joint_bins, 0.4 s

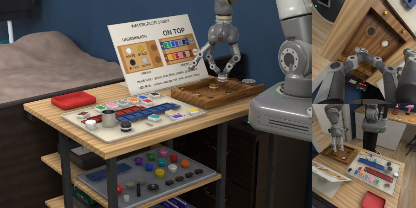R joints 22 19 -12 112 -10 57 -72, 468 -261 117, 1 1 -100, 95 32 1, 11, tips 0 -18 176, 30 113 166, 0 16 178, -30 113 165. Torso joints 703. Camera -444 1458 639, 55 -77 -33, -82 -58 -1

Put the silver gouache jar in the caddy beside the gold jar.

138 139 127 137 140 104 123 0 128 128 128 128 128 128 128 128 128 128 128 128 128
